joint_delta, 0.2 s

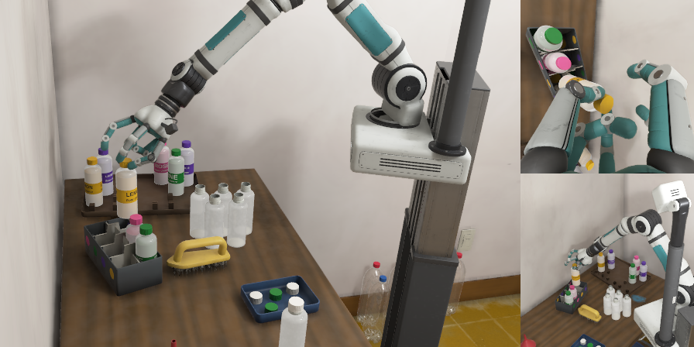R joints -20 36 98 78 20 -32, 702 320 280, 47 52 -71, 87 -39 29, 50, tips 0 -19 145, 55 -17 147, 34 46 146, -14 18 148, 20 7 93. Torso joints 889. Base. Camera 226 1565 854, 11 -90 -41, -99 -15 6

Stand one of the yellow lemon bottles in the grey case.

R500525498565495430485t500509495i500500500m500500500r507487493l500500500
